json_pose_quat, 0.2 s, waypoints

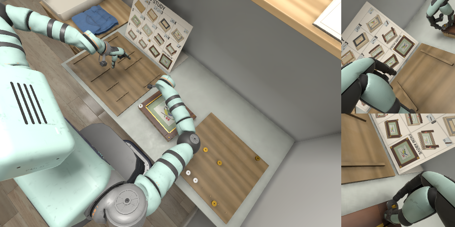R 562 66 51, 0 0 -100, 87 48 0, 11, tips 13 22 105, 13 55 105, 6 36 62. L 449 289 159, 0 0 -100, -98 18 0, 60, tips 13 10 103, 13 -89 104, 5 -36 62. Base. Camera 183 -228 871, 31 18 -93, 68 -73 8
{"right": {"position": [0.562, 0.066, 0.051], "rotation": [0.001, 0.508, 0.861, -0.001], "gripper": 0.011, "thumb": [0.013, 0.022, 0.105], "index": [0.013, 0.055, 0.105], "middle": [0.006, 0.036, 0.062]}, "left": {"position": [0.449, 0.289, 0.159], "rotation": [0.000, 0.642, -0.767, 0.001], "gripper": 0.060, "thumb": [0.013, 0.010, 0.103], "index": [0.013, -0.089, 0.104], "middle": [0.005, -0.036, 0.062]}, "base": [0.000, 0.000, 0.000]}

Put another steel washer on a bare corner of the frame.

{"right": {"rotation": [0.000, 0.508, 0.861, -0.001], "gripper": 0.013, "index": [0.013, 0.057, 0.105], "middle": [0.005, 0.036, 0.061]}, "left": {"position": [0.450, 0.289, 0.159], "gripper": 0.061, "thumb": [0.014, 0.010, 0.104], "index": [0.013, -0.089, 0.103], "middle": [0.005, -0.036, 0.063]}}
